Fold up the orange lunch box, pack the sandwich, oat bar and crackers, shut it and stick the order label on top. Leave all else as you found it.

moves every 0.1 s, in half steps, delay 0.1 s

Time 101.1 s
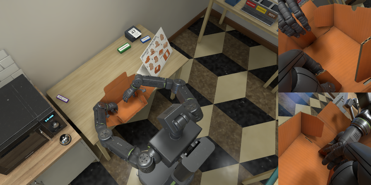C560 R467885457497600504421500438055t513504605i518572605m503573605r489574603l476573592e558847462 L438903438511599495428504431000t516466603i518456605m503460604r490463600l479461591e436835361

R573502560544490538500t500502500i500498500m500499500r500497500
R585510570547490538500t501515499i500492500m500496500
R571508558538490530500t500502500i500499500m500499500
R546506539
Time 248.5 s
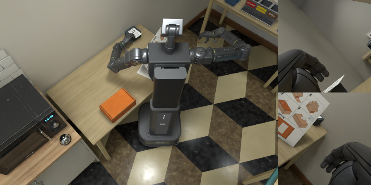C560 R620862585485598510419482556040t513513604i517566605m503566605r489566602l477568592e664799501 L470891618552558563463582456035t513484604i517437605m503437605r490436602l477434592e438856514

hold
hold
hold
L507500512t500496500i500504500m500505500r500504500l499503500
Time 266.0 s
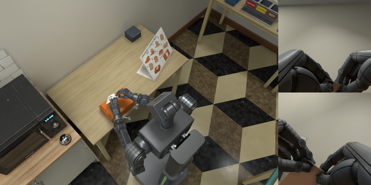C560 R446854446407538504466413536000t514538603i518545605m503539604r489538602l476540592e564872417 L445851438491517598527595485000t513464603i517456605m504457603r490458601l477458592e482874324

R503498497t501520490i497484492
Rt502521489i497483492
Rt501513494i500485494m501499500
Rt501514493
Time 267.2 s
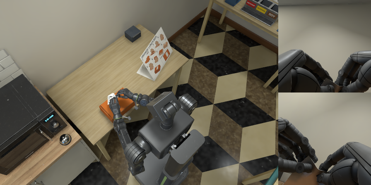C560 R446854446408538503466413536000t513540603i519545605m503538604r489538602l476540592e564872417 L445850438491517598527595485003t513468604i517452606m504453604r490455601l477455592e482874324

Rt502514494m500499499 L499492492t499510501i500494500r500492501l500493500
Ri503486494 L500494482t499508501m500497501l500495500
Ri503485493 L501494470r500498500
L500494462r500499500
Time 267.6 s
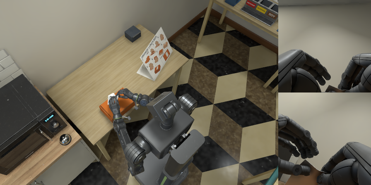C560 R446854446408538503466413536000t513539604i516546605m503538604r489538602l476540592e564872417 L445849438491517598527595485022t513479604i517444605m504446605r490445602l477444592e481874324

R503498500t499518492i496485493 L499492440t498500500
R503498503500500500500t497520490i493485493m501496498 L499488409t498498499
Rt496523488i494483492m501495498 L500484402t498496499
Rt495527486i498486494 L502486419t498495498
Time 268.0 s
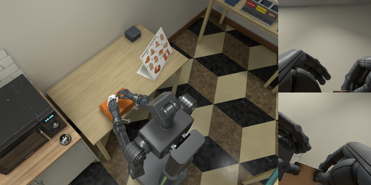C560 R446854445407538503465413536000t522537605i518545605m504537603r489538602l476540592e565873416 L444848431491517598527595486026t514483606i517444605m504445605r490444602l477442592e482873318

Rt485525488 Lt496494498
L502496468t495494498
Rt488502499i502500500m499504501r500504500l500504500 Lt499498500
Rt487496503i502501501m499505502 Lt501499501
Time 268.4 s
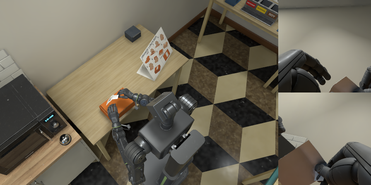C560 R446854446408538503466413536000t526550599i515538603m504534602r489538602l476540592e564872417 L444846421491517598527595486020t511477604i517444605m504445605r490444602l477442592e483871308

Rt488497502i502500500
L500500503t501500500
Rt486497502i501500500m500501500 L495502516498500499500
Rt486499501 L488508534494500498500e463506524
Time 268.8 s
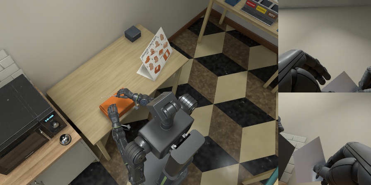C560 R446854446408538503466413536000t528548600i517539603m503538604r489542602l477544592e564872417 L444846421491517598527595486020t512477605i517444605m504445605r490444602l477442592e483871308

L482514557487502497500e435504535
L477524579477504500500e408500547
L475538598466508501500e387494560
L476552612454512506500e370482572
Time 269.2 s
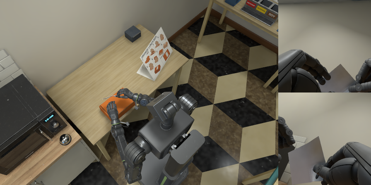C560 R446854446408538503466413536000t528548600i517539604m503539604r489542602l476544592e564872417 L442849429493523597528594480020t512477604i517444605m504445605r490444602l477442592e475872313

L481564619440518511500e355468580
L489576615429526517500e347448587
Rt486500500i501500500 L496590600416536524500e344428590
Rt486503500i501501501m500499500 L499604584406544530500i500491504m499498501e351410598
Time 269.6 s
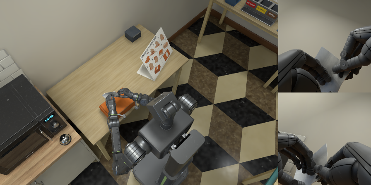C560 R446855448408539505465413536000t529548600i516536602m503539604r489542602l476544592e564872417 L438857445499547589522586455015t512477604i517452602m504446604r490444602l477442592e454868323

Rt482506499i500507504m500498499 L490608556401550536500i500483506m499497501e361394601
L481584513403556537500i499498500e374382586
Rt489502499i500502501m500501500 L461558471408560534500i500499500e385370566
Rt489503498i501500500m501500500 L444532442415558529500i500501500e397364553
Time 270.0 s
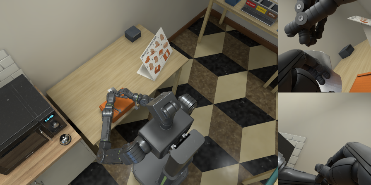C560 R446854446408538504466413536000t526551599i516535602m503537603r489542602l476544592e564873416 L438874455506583555493555417022t512477604i518441606m503444605r490444602l477442592e431854338

Rt489504498 L431508426424554521500i500504499e414366539
Rt489507496i500498498m500498499 L429482422437548514500i500503499e432376527
Rt489510494i500497498m500497498 L432464425449540505500i500503499e448390517
Rt489504499i500501500m499500500 L442456435463532501500e461408510
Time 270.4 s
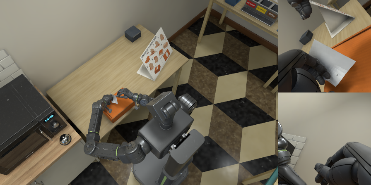C560 R446854446408538503466413536000t527551598i517534601m504537603r489542602l476544592e565873417 L428879445504599514462514409021t512477604i518443606m503444605r490444602l477442592e417834344

Rt487494505i500506502m500503502 L455458448473524499500e474428507
Rt487489507i499508502m500505503 L469468465483516499500i500501500e484452507
Rt487489506i499508502m500504502
Rt488491504i499507501 L495490491496504499500
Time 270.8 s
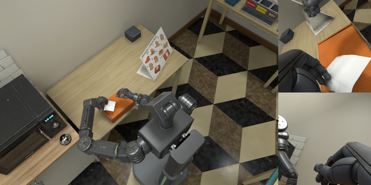C560 R446854446408538503466413536000t527549601i517536601m504539604r489542602l476544592e565872417 L420873435504600496448499414020t512477604i518445605m503444605r490444602l477442592e411821345

Rt489490503i499507501
Rt491492503 L503498497i500499500
Rt491492503i499505502
Rt492493502
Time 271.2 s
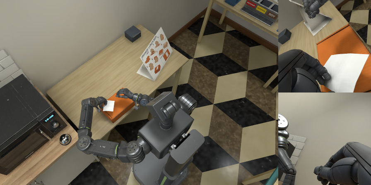C560 R446854446408538503466413536000t524547602i516539600m504541605r489542602l476544592e565873417 L419871434504600494447498415020t512477604i518445605m503444605r490444602l477442592e411820345

Rt493493502i498504502
Rt493492503i498504502
Rt494493504
Ri498504502
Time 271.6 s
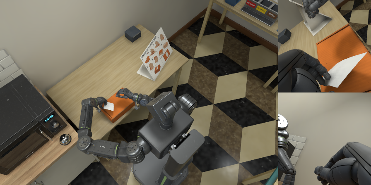C560 R446854446408538503466413536000t524547601i515539600m504541605r489542602l476544592e565873417 L419872434505600494447498415020t512477604i518444605m503444605r490444602l477442592e411820345

Ri497504502
Rt494492503i497505502
R504500501505506497500t495492503
R511502506514514489500t495492503
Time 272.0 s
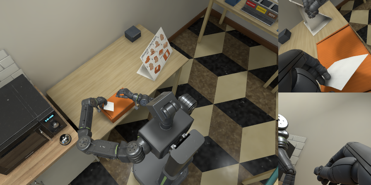C560 R446854446408538503466413536000t524546602i515539601m504541605r489542602l476544592e565873417 L419872434505600494447498415020t512477604i518444605m503444605r490444602l477442592e411820345

R516504513524524480500i496505502
R517506517529530474500
R516508515525528476500t495492502e469504418
R512506510517520483500e488502464
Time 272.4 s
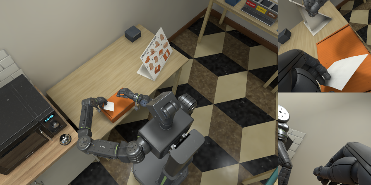C560 R448854448412544516462413531000t524545603i515540602m504541605r489542602l476544592e562874407 L419872434505600494447498415020t512477604i518444605m503444605r490444602l477442592e411820345

Rt496493502e507500511
Rt496495502i496503501e518498538
Re521496550
Rt497495502e521494553
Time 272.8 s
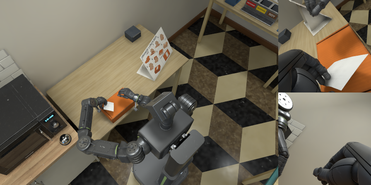C560 R449856450417549527458414528000t524544603i515540602m504541605r489542602l476544592e561874404 L419872434505600494447498415020t512477604i518444605m503444605r490444602l477442592e411820345

Ri495503501e520492558
R501498498e521490560
Re521488566
R502500501503502500500t497496501m500499500e518486564 Lt500505500i500496500m500496500r500495500l500495500
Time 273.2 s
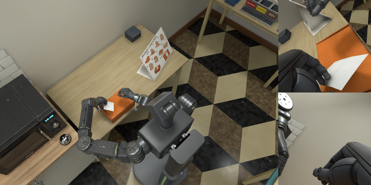C560 R449856450417549527458414528000t524543603i514542603m504541605r489542602l476544592e565873412 L419872434505600494447498415020t512477604i518444605m503444605r490444602l477442592e411820345

R506504505512512492500e510490542 Lt500510500i500490500m500490500r500489500l500490500
R510508510521522484500e500498516 Lt500510500i500490500l500490499
R511514512527530476500e490504490
R510516513530532473500
